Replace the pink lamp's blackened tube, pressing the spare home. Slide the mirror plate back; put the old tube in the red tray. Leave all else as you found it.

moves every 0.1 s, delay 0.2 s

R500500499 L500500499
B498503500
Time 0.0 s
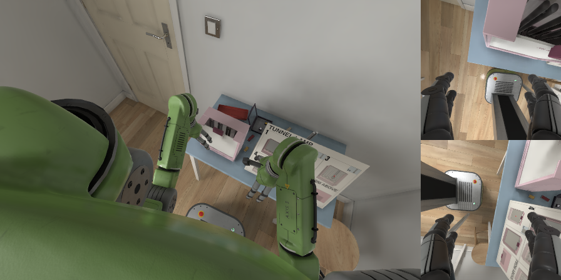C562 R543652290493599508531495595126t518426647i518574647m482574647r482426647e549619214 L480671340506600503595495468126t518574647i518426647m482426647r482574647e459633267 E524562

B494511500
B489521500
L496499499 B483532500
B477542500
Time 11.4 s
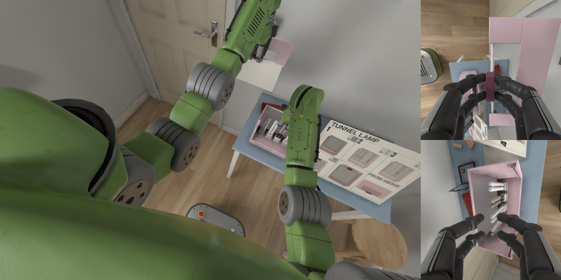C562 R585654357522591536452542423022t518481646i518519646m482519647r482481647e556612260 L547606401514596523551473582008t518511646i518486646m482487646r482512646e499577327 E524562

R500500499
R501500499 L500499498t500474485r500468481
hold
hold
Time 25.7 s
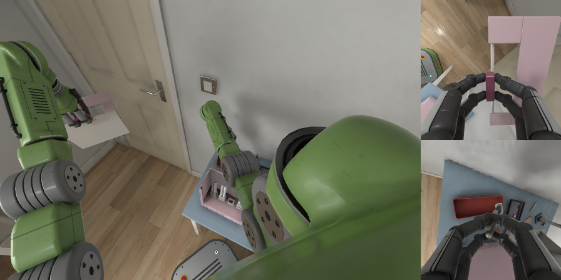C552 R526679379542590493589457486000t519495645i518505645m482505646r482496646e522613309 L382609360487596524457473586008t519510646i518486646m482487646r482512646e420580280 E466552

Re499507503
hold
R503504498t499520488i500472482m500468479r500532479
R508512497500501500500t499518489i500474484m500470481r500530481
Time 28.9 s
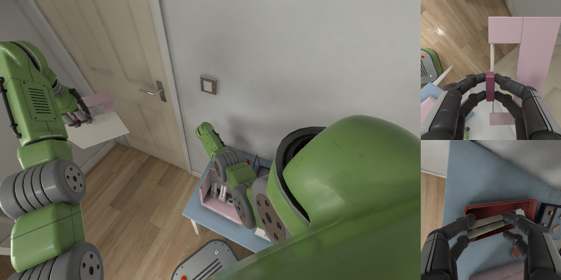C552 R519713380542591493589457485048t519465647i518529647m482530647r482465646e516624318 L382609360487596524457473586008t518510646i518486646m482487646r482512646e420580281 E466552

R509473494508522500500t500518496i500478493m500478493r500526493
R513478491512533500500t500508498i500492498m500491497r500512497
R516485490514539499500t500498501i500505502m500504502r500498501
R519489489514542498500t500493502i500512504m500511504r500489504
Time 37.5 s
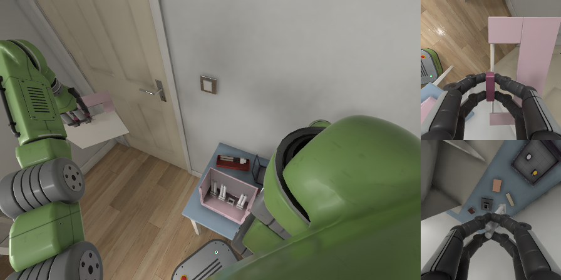C552 R609666335532594492474517595000t519496646i518505646m482504645r482495645e547635285 L381608360487596524457473586008t518510646i518486646m482487646r482512646e419579281 E466552

R447480525505483498500
R447480526503482499500
R447479526501480500500
R447479525499478501500
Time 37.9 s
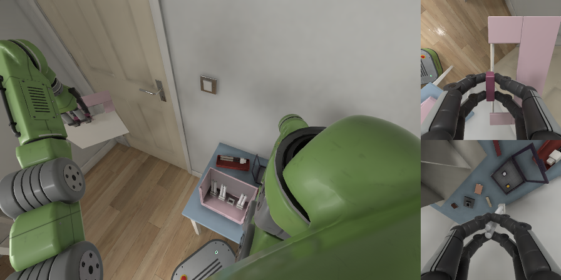C552 R587657346538592510454510588000t519496646i518505646m482504645r482495645e538637277 L381608361487596524457473586008t519510646i518486646m482487646r482512646e419579281 E466552

R445479523498476502500
R444481521497474501500
R443482518497471500500
R442483516496469499500
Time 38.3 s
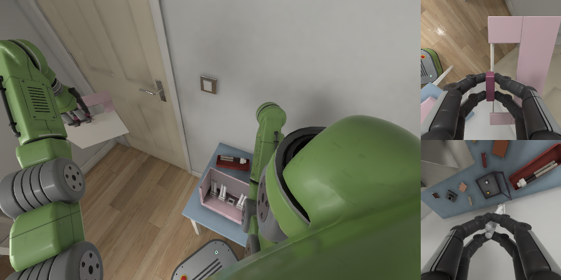C552 R565649357533592519428511569000t519496646i518505646m482504645r482495645e535633279 L381608360487596524457473586008t519510646i518486646m482487646r482512646e419579281 E466552

R441483514495467499500
R440484512495466498500
R439486509496464497500
R438487507496462497500
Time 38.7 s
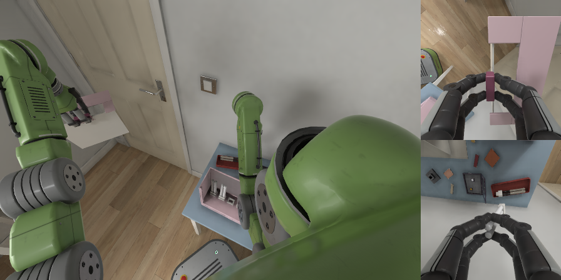C552 R538642364524593527405517525000t519496646i518505646m482504645r482495645e531625284 L381608360487596524457473586008t519510646i518486646m482487646r482512646e419579281 E466552

R438487505496461496500
R439487504496460495500
R438487502497459495500
R438487501497459495500
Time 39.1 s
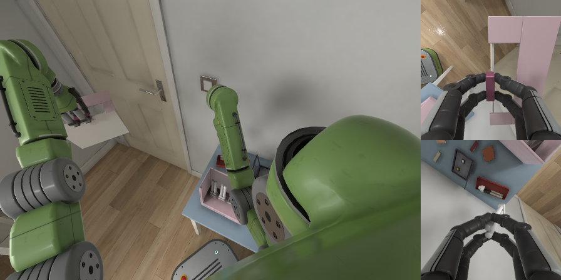C552 R515637367516594531405523478000t519496646i518505646m482504645r482495645e528621286 L382608360487596524457473586008t519510646i518486646m482487646r482512646e420579281 E466552

R439486501498459494500
R438484500499459494500
R439483499499460494500
R439482497500460494500
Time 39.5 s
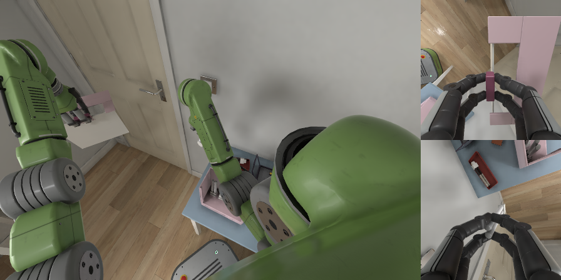C552 R486631368505594533441529424000t519496646i518505646m482504645r482495645e518613292 L382608360487596524457473586008t519510646i518486646m482487646r482512646e420579281 E466552

R440481497500460494500
R441480496501460494500
R445480495501463494500
R452482495501468495500
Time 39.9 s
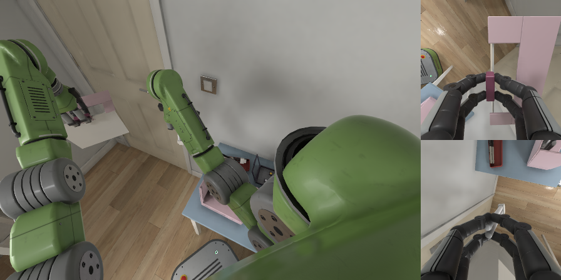C552 R464625368497595532487531406000t519496646i518505646m482504645r482495645e510607296 L382608360487596524457473586008t519510646i518486646m482487646r482512646e420579281 E466552

R464486496501476497500
R477490497501484499500
R489494498501492500500
hold
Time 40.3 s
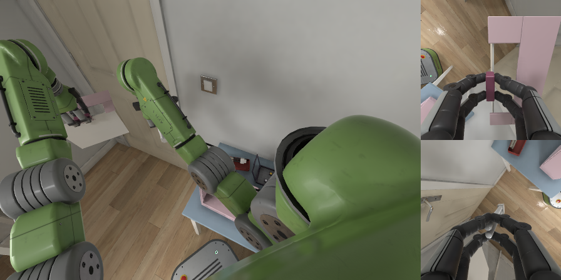C552 R446618367490595530529532410000t519496646i518505646m482504645r482495645e500598301 L382608360487596524457473586008t519510646i518486646m482487646r482512646e420579281 E466552

hold
hold
hold
hold
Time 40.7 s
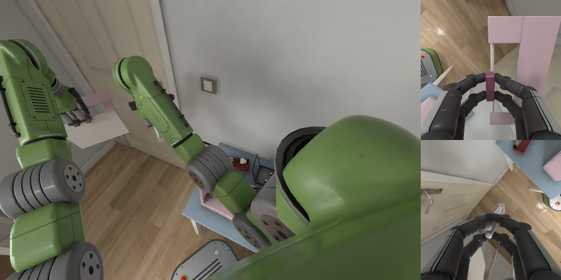C552 R444618366489595530531532411000t519496646i518505646m482504645r482495645e499598301 L382608360487596524457473586008t519510646i518486646m482487646r482512646e420579281 E466552

R501500499
hold
R502499499
hold
hold
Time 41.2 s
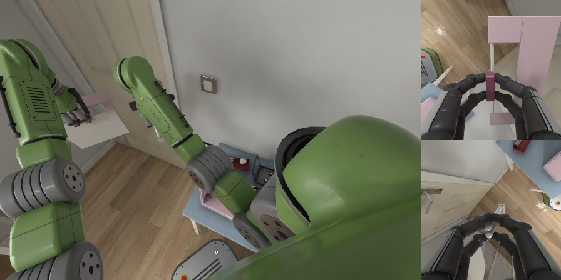C552 R445618367489595530531532411000t519496646i518505646m482504645r482495645e499598301 L382608360487596524457473586008t519510646i518486646m482487646r482512646e420579281 E466552

hold
B499501497
B495505490
B490511479
B485517466
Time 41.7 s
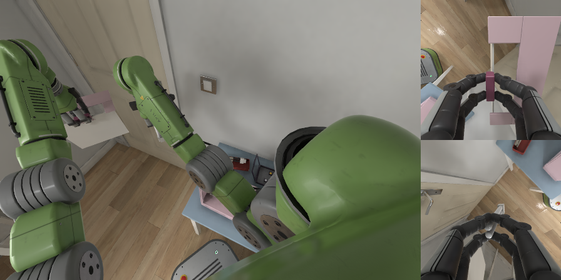C552 R445618367489595530531532411000t519496646i518505646m482504645r482495645e499598301 L382608360487596524457473586008t519510646i518486646m482487646r482512646e420579280 E466552

B480523455
B476528445
B473533437
B470536430
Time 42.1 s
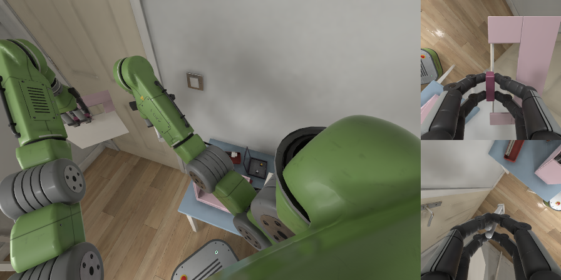C552 R445618366489595530531532411000t519496646i518505646m482504645r482495645e498598301 L382608360487596524457473586008t519510646i518486646m482487646r482512646e419579280 E466552

B468539424
B467541420
B466542419
B465542419
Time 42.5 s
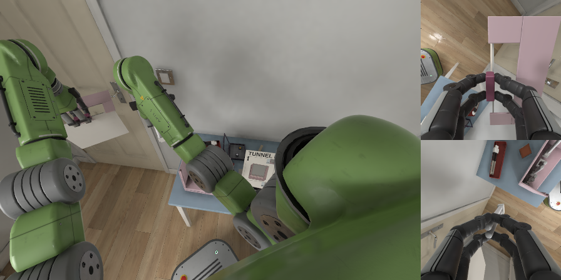C552 R445618367489595530531532411000t519496646i518505646m482504645r482495645e497598303 L382608360487596524457473586008t519510646i518486646m482487646r482512646e419579281 E466552

Lt499473484i501536478m501533481r501470483 B466542420
B468540423
B470537428
B472533435
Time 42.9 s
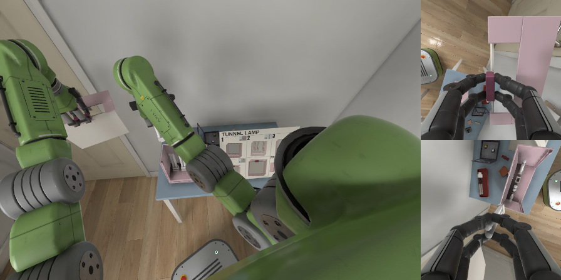C552 R444618367489595530531532411000t519496646i518505646m482504645r482495645e499598302 L381608361487596524457473586008t518510646i518486646m482487646r482512646e419579281 E466552

B476529444
B480524453
B484518463
B489512475
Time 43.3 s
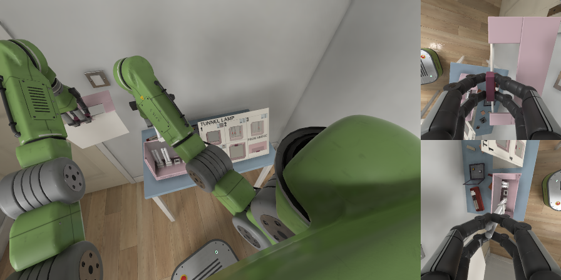C552 R444618367489595531531532411000t519496646i518505646m482504645r482495645e498598304 L381608361487596524457473586008t518510646i518486646m482487646r482512646e419579282 E466552

B494506487
hold
hold
hold
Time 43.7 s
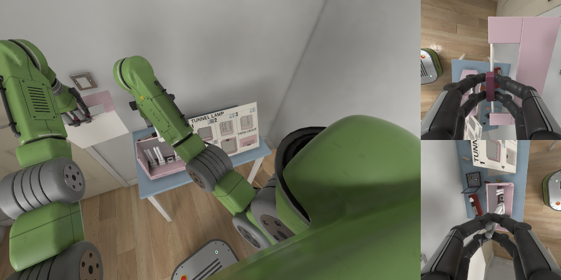C552 R445618367489595531531532411000t519496646i518505646m482504645r482495645e499598302 L382608361487596524457473586008t518510646i518486646m482487646r482512646e420579282 E466552

hold
hold
R501500497
R500508500
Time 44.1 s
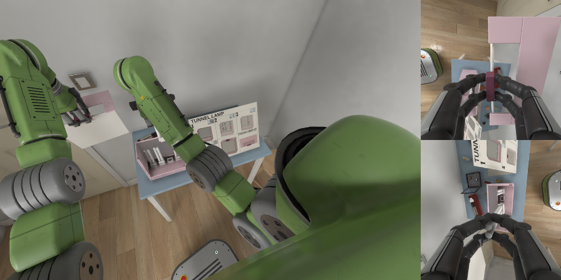C552 R445618366489595530531532411000t519496646i518505646m482504645r482495645e499598301 L382608360487596524457473586008t518510646i518486646m482487646r482512646e420579280 E466552

R499519503500501500500
R498529506
R497536507499502500500
R497539507499502500500
